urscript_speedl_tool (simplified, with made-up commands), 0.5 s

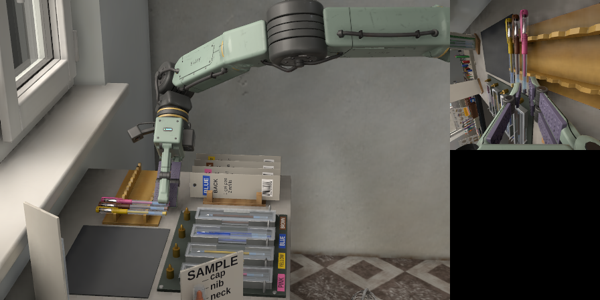R -115 606 1200, -7 71 -70, 6 71 71, 14. Base. Camera 633, 0 39 92, 100 0 0

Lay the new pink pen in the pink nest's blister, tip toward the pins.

speedl(in_tool([0.000, -0.001, 0.002, 0.00, 0.00, 0.00]), a=5)
rq_move(239)
set_base([0.000, 0.000, 0.000])
